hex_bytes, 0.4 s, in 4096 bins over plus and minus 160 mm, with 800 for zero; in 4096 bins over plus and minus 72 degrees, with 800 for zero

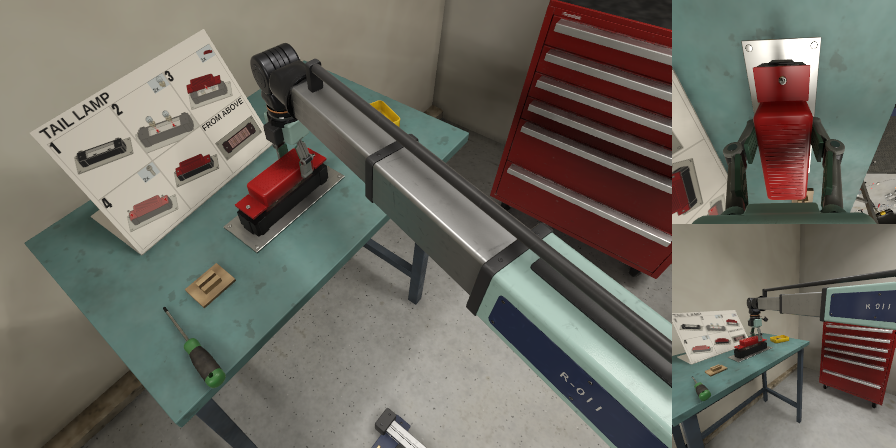R -133 648 690, 0 100 0, 75 0 -66, 57. Base. Camera 733, -5 78 62, 100 7 0

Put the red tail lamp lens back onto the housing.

80080081280080080084B800800800
